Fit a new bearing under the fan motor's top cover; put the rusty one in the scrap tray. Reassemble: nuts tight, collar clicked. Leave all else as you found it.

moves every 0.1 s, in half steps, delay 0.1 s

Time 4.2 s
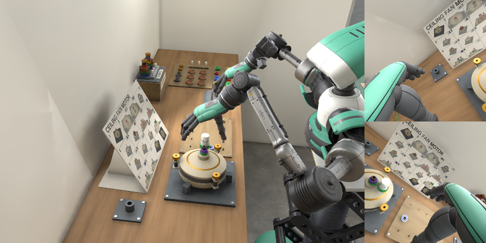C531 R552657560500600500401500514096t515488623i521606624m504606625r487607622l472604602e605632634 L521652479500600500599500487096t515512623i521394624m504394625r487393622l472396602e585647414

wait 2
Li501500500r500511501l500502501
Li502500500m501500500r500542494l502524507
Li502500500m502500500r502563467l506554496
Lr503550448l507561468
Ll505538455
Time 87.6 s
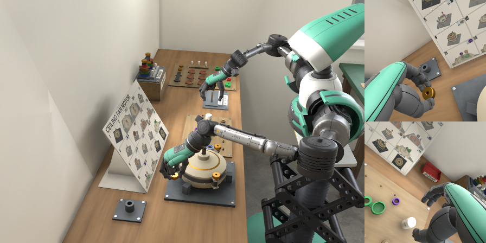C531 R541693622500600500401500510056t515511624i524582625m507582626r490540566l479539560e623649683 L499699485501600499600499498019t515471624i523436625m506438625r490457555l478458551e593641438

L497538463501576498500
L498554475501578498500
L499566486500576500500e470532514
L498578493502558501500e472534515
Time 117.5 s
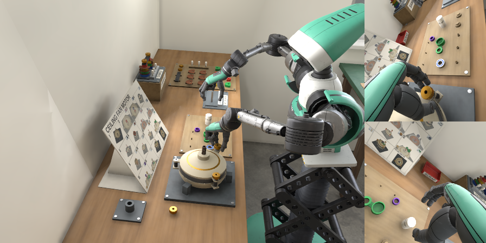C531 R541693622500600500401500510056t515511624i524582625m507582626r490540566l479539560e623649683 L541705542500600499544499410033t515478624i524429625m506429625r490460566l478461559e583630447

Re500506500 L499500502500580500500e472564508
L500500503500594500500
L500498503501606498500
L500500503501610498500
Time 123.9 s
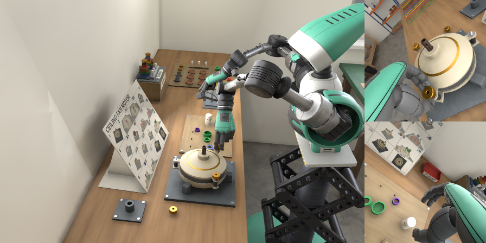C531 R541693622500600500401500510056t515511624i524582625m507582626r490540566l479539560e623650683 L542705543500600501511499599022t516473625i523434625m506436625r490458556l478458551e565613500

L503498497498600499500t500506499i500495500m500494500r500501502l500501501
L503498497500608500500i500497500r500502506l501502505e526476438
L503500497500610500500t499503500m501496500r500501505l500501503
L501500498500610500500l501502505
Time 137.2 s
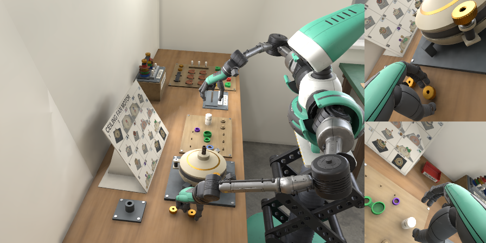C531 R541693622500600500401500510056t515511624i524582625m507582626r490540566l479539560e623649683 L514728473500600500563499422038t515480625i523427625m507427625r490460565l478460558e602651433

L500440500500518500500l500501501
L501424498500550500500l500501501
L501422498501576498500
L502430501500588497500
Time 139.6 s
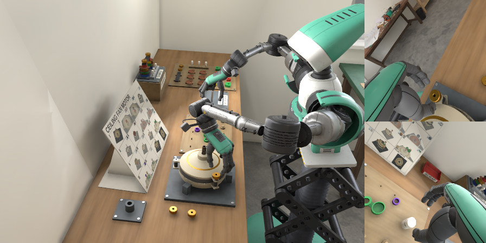C531 R541693622500600500401500510056t515511624i524582625m507582626r490540566l479539560e623649683 L537698498500600500424500565038t515480625i523427625m507427625r490460566l478461560e572635457

L500524500t501493499i500502500m500503499r500500499l500500499
L498534499t500498500i500501501m500501500r500500501l501500500
L498532499t500496499i500501500m500502499r500499500
L500520500t500502500i500501500m500500501r500500501
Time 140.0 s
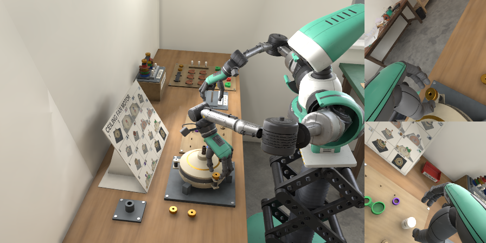C531 R541693622500600500401500510056t515511624i524582625m507582626r490540566l479539560e623649683 L536704498500600500424500565032t515476624i523428626m507429625r490460566l479461559e571637458

L500508500
hold
hold
Lt500498500i500502500m500504499
L501500498500498500500t500496500i500504500m500506499
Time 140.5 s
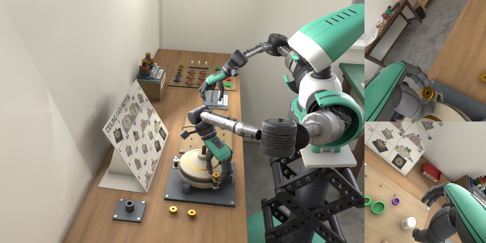C531 R541693622500600500401500510056t515511624i524582625m507582626r490540566l479539560e623648683 L536706498500600500424500565033t515477624i523429625m507429626r490460566l479461560e571638458

Li500504500m500506500
L500500500500498500500t500496500i500504500m500505500
L500498500500494500500t500497500i500504500m500505500
L500498500500484500500t500501500i500504500m500501500
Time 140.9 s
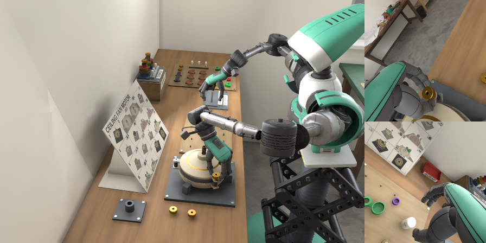C531 R541693622500600500401500510056t515511624i524582625m507582626r490540566l479539560e623649683 L536706498500600500423500563023t515473624i523434625m507435626r490460566l479461560e571638458

L500500500502448501500i500505500e506500492
L498500499502408501500t500497500i500501500m499503499
L500500497502388501500t501489498i499504499m499507498r500500498l500500498
L501502498500384500500t501484496i499507498m499509497r500500497l500500497e532516459
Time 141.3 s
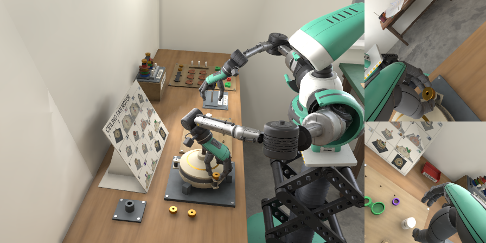C531 R541693622500600500401500510056t515511624i524582625m507582626r490540566l479539560e623648683 L536705498500600500402500520022t515473624i524436626m506436626r490460566l479461560e572639456

L501500498500386500500t503481494i499508497m500509496r500500497
L503500497502386501500t503480494i499509497m500510496r500500497l501500497e560512441
L504500498500384503500r500500497
L504500498500384503500t504482495r500500497l501499498
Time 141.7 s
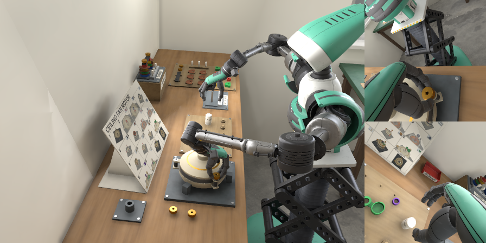C531 R541693622500600500401500510056t515511624i524582625m507582626r490540566l479539560e623649683 L536705498500600500421500439019t514471624i524437625m506437625r490460562l479461556e581642446

L504500498502384501500r500500497l500500498
L504500498502384501500
L506500500500386503500r500499497l500500498
L506500500500386503500
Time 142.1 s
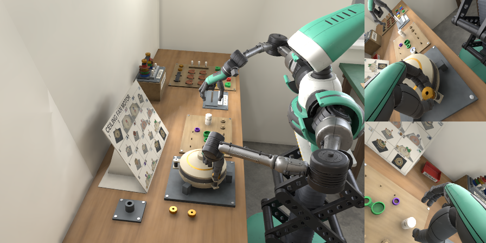C531 R541693622500600500401500510056t515511624i524582625m507582626r490540566l479539560e623648683 L536705497501600500496500400019t514471624i524437625m506437625r490460559l479461554e600648434

L506500500500392503500
L507500501500400503500r500499499l500499499
L506500502500404503500e549522494
L506500502499406502500
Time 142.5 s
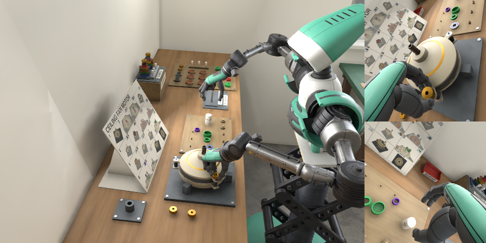C531 R541693622500600500401500510056t515511624i524582625m507582626r490540566l479539560e623648683 L536705497500600500568500426019t514471624i524437625m506437626r490459557l479460552e617654429

L506498502499408502500t505482495r499499499l500499499
L505498504499406502500
L505498504500404503500
L503498505499400502500e415466517
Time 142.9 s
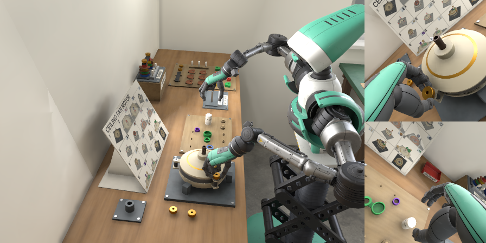C531 R541693622500600500401500510056t515511624i524582625m507582626r490540566l479539560e623649683 L536705497501600501599499487019t515470624i524436625m506437626r490458556l478459551e618655429

L502498504499392502500e384448536
L502498504499386502500
Re499500502 L502498504496384502500e374446569
L499498504497384500500
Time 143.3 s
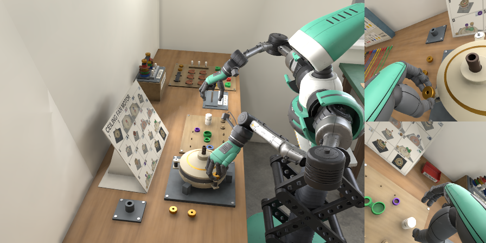C531 R541693622500600500401500510056t515511624i524582625m507582626r490540566l479539560e623648683 L537706497500600502577499564019t516470624i524436625m506437626r490458556l478459551e597646435

L497498503497386500500e408476572
L500498503498386499500e427466572
Re500504500 L502498501498386499500e446456567
L500498500497418500500e467464548
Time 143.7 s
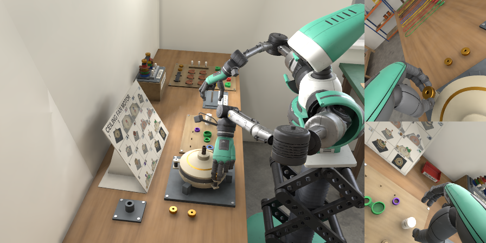C531 R541693622500600500401500510056t515511624i524582625m507582626r490540566l479539560e623648683 L537705498500600501502499600019t516470624i524436625m506437626r490458556l478459551e577639450

L499498502497464500500
Lt501483495i498510497r500499499
L500498500
hold
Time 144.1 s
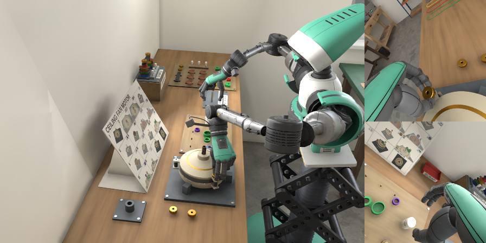C531 R541693622500600500401500510056t515511624i524582625m507582626r490540566l479539560e623648683 L537705498500600500476500597019t516471624i524436625m506437626r490458556l478459551e573634456

Lt501488496i498508498m500507497r500499500
L500498500500504500500t501492498i499505499m500505498
L500498500500512500500t500498500i500501500m500501500r500501500
L500498500500524500500t500501500i500499500m500499500r500501500
L500498500500540500500i500499500m500499500
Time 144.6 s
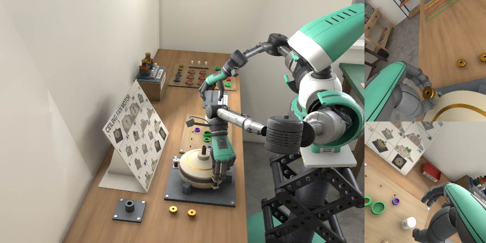C531 R541693622500600500401500510056t515511624i524582625m507582626r490540566l479539560e623648683 L537705498500600500480500598020t516472624i524435626m506437626r490457556l478459551e573634456

L500500500500558500500t500502500i500498500m500498500
L501500498498582499500t500502500i500498500m500498500
L504500498498600499500t500506500i500495499m500492499r500501502l500501501e556504445
L503498500500608500500t499504500r500503503l501502505
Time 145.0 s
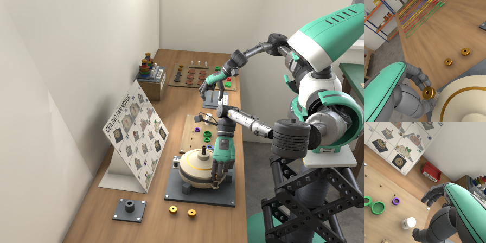C531 R541693622500600500401500510056t515511624i524582625m507582626r490540566l479539560e623648683 L537705498500600500523500597025t516473624i524433626m506434626r490458556l478459551e578635450

L503500500501610498500i500497500m500496500r500501506l500501504e595556421
L501500498500610500500l500501503
L501500496500610500500r500500503l500500502
L500500497500608500500r500500502
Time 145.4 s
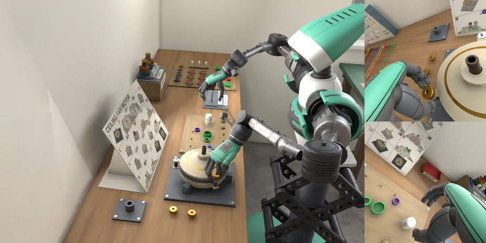C531 R541693622500600500401500510056t515511624i524582625m507582626r490540566l479539560e623648683 L537705498501600500587499550034t515477624i524428626m506428626r490460561l478460555e598644435

L498500499500604500500r500500502l501500502
L498500499500600500500r500500502
L498500499501594498500r500500502l500500502
L498500499501592498500r500500502l500500502
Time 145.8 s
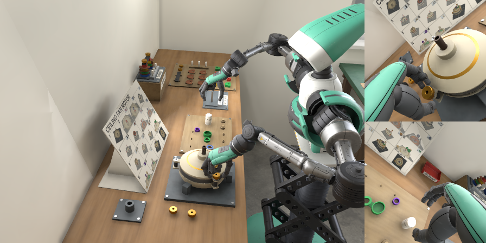C531 R541693622500600500401500510056t515511624i524582625m507582626r490540566l479539560e623648683 L537705498500600499597499474034t515478624i524428626m506428626r490460564l479461557e618655429

L498500499501592498500
L498502499503594497500
L498500499503600497500
L497498500501604498500
